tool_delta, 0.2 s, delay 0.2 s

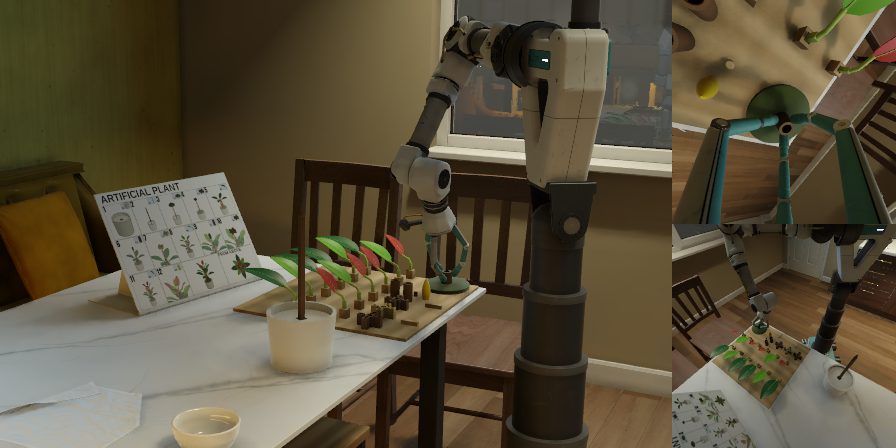R 281 651 2337, 19 91 36, 42 -41 81, 22, tips 0 -16 199, 15 9 200, -16 9 199. Base. Camera 698, 0 22 98, 100 -1 0

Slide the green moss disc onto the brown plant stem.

R501511474500500500485t500506498i491495497m509495497 B500500500
